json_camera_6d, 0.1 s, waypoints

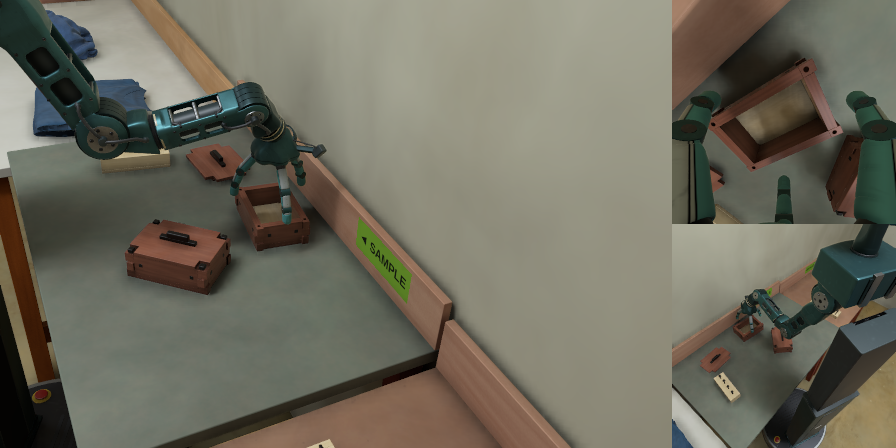R -130 -60 1440, -6 82 57, -62 41 -67, 148, tips 0 -85 152, 73 42 153, -73 42 152. Base. Camera 860, 7 -82 -56
{"arm": {"position": [-0.130, -0.060, 1.440], "rotation": [0.780, 0.395, -0.486, -0.623, 0.410, -0.666], "gripper": 0.148, "thumb": [0.000, -0.085, 0.152], "index": [0.073, 0.042, 0.153], "middle": [-0.073, 0.042, 0.152]}, "base": [0.000, 0.000, 0.000]}

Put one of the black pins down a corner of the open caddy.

{"arm": {"position": [-0.132, -0.061, 1.441], "rotation": [0.811, 0.371, -0.452, -0.582, 0.437, -0.686], "gripper": 0.147, "thumb": [0.000, -0.080, 0.152], "index": [0.069, 0.040, 0.153], "middle": [-0.069, 0.040, 0.152]}, "base": [0.000, 0.000, 0.000]}
